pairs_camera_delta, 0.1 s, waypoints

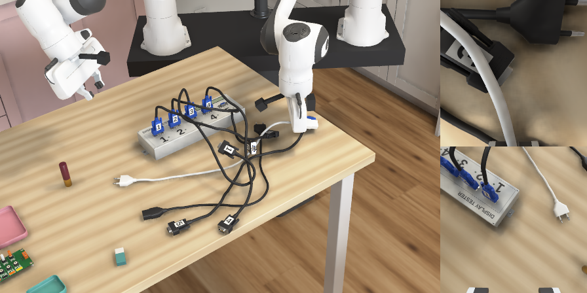R -328 -149 1583, 50 76 41, -35 61 -71, 39. L 207 -68 1686, 6 78 62, -3 -62 78, 8. Camera 1852, -6 -78 -63

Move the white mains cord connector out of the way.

R: position x=+0 y=+0 z=+0 rotation rx=-0.1 ry=+0.1 rz=-0.1 | L: position x=-5 y=-11 z=+1 rotation rx=-0.5 ry=-6.2 rz=-5.0 grip=-8
